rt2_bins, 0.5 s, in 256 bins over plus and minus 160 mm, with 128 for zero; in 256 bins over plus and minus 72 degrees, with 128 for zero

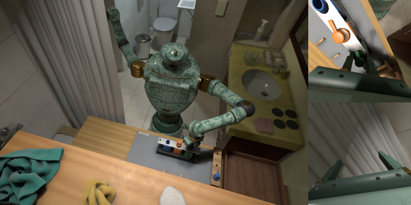R 107 -549 674, 87 -48 15, -40 -84 -35, 110. L 458 227 158, 0 0 -100, -68 73 0, 33. Base. Camera 1043 144 1213, -62 -17 -76, -28 96 2

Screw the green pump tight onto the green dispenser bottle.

0 128 128 128 128 128 128 0 128 128 127 128 128 78 182 128 128 128
